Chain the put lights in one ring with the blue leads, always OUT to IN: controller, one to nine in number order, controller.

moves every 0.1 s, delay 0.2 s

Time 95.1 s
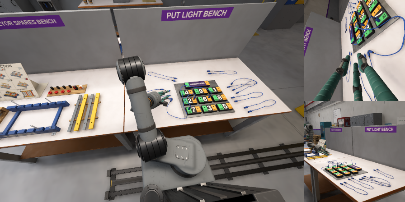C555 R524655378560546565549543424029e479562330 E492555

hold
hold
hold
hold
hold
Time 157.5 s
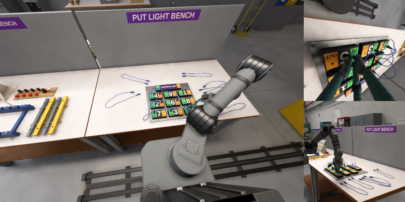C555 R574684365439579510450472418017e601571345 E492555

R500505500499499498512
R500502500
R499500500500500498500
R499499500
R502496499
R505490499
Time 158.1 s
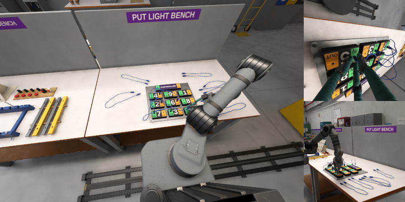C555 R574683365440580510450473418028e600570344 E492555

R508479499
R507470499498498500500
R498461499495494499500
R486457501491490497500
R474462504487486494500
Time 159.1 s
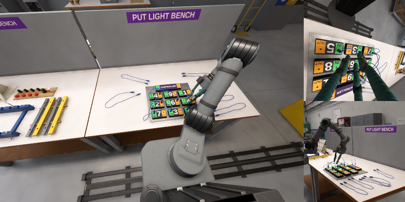C555 R563657367458586470470456415030e569556352 E492555

R471502516491481479500
R471501519494482477500
R469500523498483476500
R467499525501483476500
R463499527504484476500
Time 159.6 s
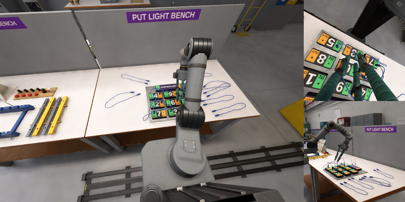C555 R547658375507585447480449416029e536564366 E492555

R459499528508484477500
R453500528512484478500
R448500528514484479500
R445501526516485482500
R442502522518485484500
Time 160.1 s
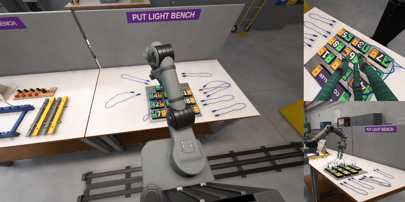C555 R524657391556576468488469406030e499575366 E492555

R441502517519486487500
R439503513519486490500
R440505511519487492500
R442510508519487494500
R447520504517489496500
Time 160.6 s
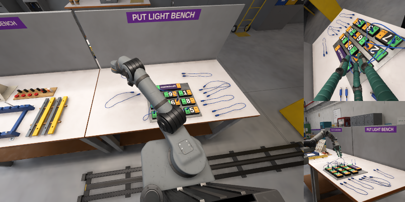C555 R492659401577563509510502400029e468588354 E492555

R453528499515490498500
R457535497514491499500
R458538495513491500500
R461538495512492500500
R464535496510492500500
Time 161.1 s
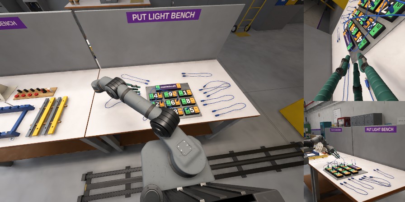C555 R465672401577550540528530409029e449609340 E492555

R474527498507494500500
R484517498505496501500e495549477
R494508499e500534483
hold
hold
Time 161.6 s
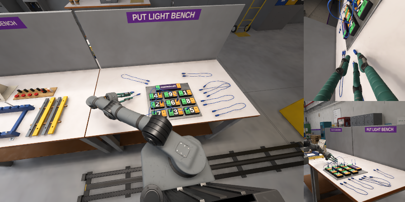C555 R451686398572543555537544418029e444636327 E492555

hold
hold
hold
hold
R499494501e497494498
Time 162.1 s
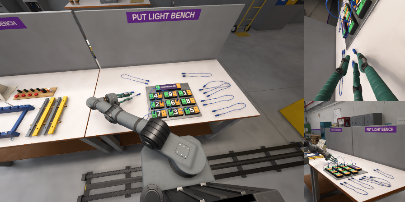C555 R451686398572543555537544418029e444636326 E492555

R499486501e493484493
R499473499e490469489
R500461498e492461488
R500455499
R501455500
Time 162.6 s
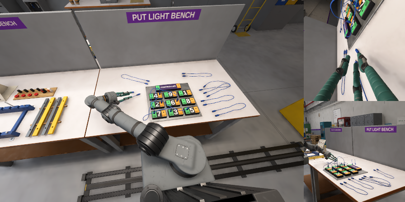C555 R450677399571543555537544418029e441625322 E492555

R501465500
R500479500
R500491500
hold
hold
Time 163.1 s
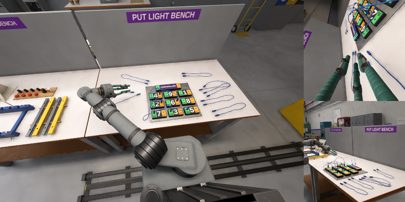C555 R450659399571543555537544418030e441612320 E492555

R500500500
hold
hold
R498501501
R496503502e498498506
R495505503e499496507
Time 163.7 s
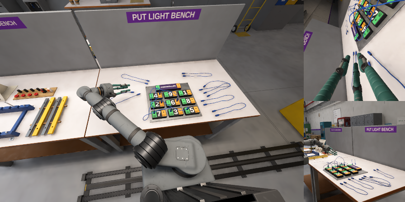C555 R450659399571543555537544418029e440612321 E492555

R496506503500500501500e498494509
R496506502e498494510
R497506502500500501500
R499506502500500501500
R501506500
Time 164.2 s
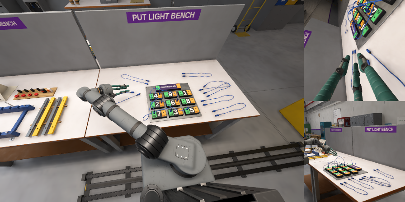C555 R448663400571543555537544418030e440611325 E492555

R503504499
R505504499
R505503499500501501500
R505502499
R503501499e509479526
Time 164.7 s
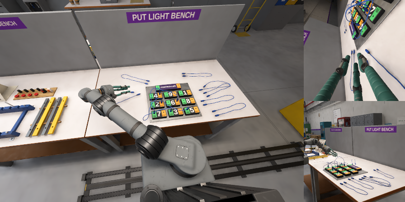C555 R450665400571544555536545418029e440611325 E492555

Re509481527
R505500500500500500500
hold
hold
R498508498
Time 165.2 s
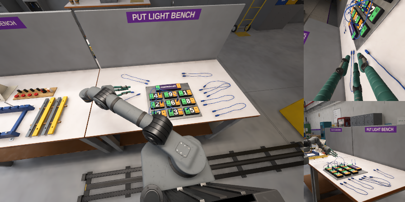C555 R450665399571544555536545418029e442605331 E492555

R499518500
R501530501
R499538500
R498534499
R498523499
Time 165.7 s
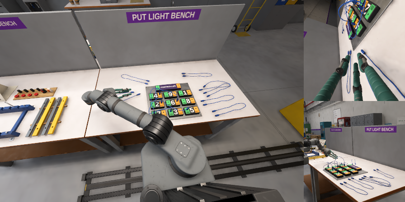C555 R450677399571544555535545418029e442617331 E492555

R500511500
hold
hold
R499500500500500500500
hold
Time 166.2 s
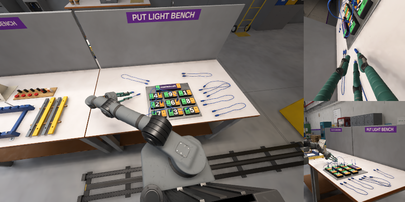C555 R450683399571544555536545418029e443625330 E492555

hold
hold
R505502504
R511504508
R521508514500499500500
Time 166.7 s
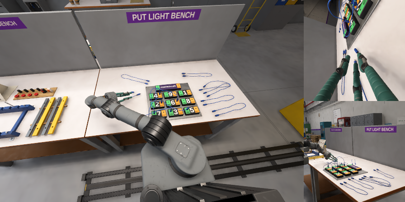C555 R451683399571544555536545418030e443625330 E492555

R527511517500498500500
R527513516
R520512513500499500500
R512510509
R506508505
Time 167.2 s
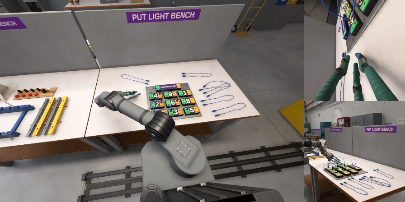C555 R463689407570543557537545419029e448620338 E492555

R503506503
R502504502
hold
hold
hold
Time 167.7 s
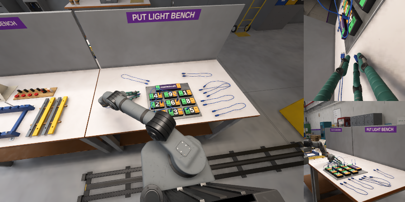C555 R465692409570543557538545419029e449622340 E492555

R501502500500499501477
R501504501
hold
R501504502499500500500
hold
hold
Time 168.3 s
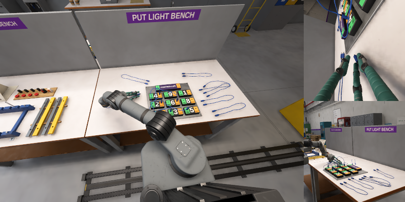C555 R465692409569544557538545419029e449621340 E492555

hold
hold
R500501501
hold
hold
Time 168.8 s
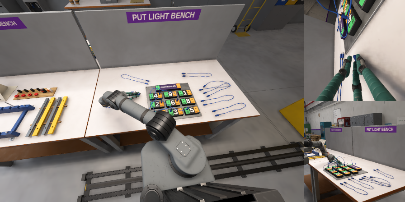C555 R465693409569544557538545419017e449621340 E492555

R500497501
R501492501500500501500
R503480500496500504500
R506469499492499508500
R511459499487499513500e528419513
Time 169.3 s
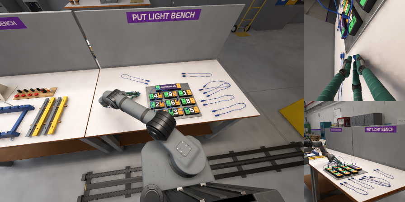C555 R466690409569545557538545419016e450613341 E492555

R516453497482498516500e545413512
R518453497479498518500
R518457497478498519500
R520468497478498520500
R522480497478497520500
